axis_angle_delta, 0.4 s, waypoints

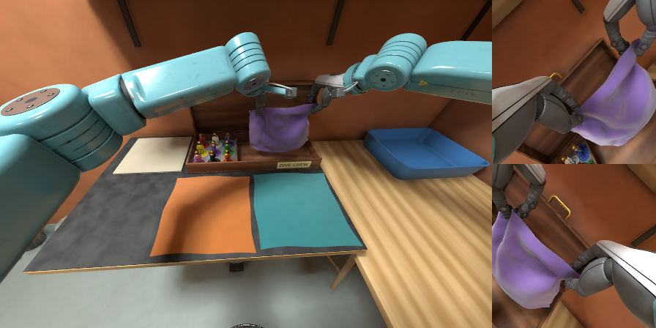R 664 -239 203, 30 7 -95, 93 21 31, 0, tips 15 41 122, 22 55 124, 4 56 123. L 662 -70 204, 30 -6 -95, -93 19 -31, 0, tips 15 -40 123, 21 -53 125, 5 -55 124. Base. Head -3 43. Camera 185 -4 426, 73 -4 -68, -5 -100 0

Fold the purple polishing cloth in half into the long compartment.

right position: -1.7 0.7 -0.9; rotation: -0.17 0.96 -0.22 2.1; thumb: 0.1 0.8 -0.3; index: -0.1 -0.7 -0.3; middle: 0.0 0.0 0.0
left position: -1.5 0.9 -0.8; rotation: 0.33 0.94 0.01 1.6; thumb: 0.1 -1.1 -0.4; index: -0.1 1.0 -0.4; middle: 0.0 0.2 -0.1
base: 0.0 0.0 0.0
head: 0.0 -0.1
